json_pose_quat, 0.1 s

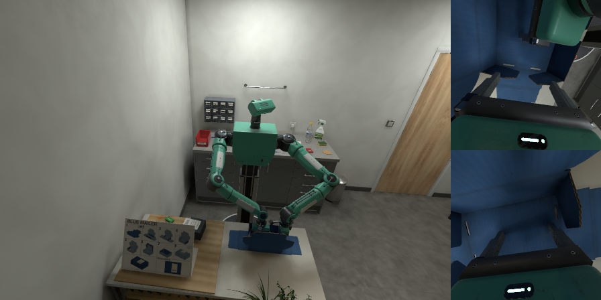R 565 76 897, 31 0 -95, 0 -100 0, 96. L 550 215 963, -8 0 -100, -100 0 8, 110. Base. Camera 1514 -89 2122, -87 -8 -49, -10 99 2
{"right": {"position": [0.565, 0.076, 0.897], "rotation": [0.000, 0.988, -0.002, 0.158], "gripper": 0.096}, "left": {"position": [0.550, 0.215, 0.963], "rotation": [0.030, 0.708, -0.705, -0.030], "gripper": 0.110}, "base": [0.000, 0.000, 0.000]}

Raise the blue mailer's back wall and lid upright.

{"right": {"position": [0.565, 0.075, 0.883], "rotation": [-0.001, 0.988, -0.001, 0.153]}, "left": {"position": [0.552, 0.217, 0.951], "rotation": [0.024, 0.708, -0.706, -0.025], "gripper": 0.093}}
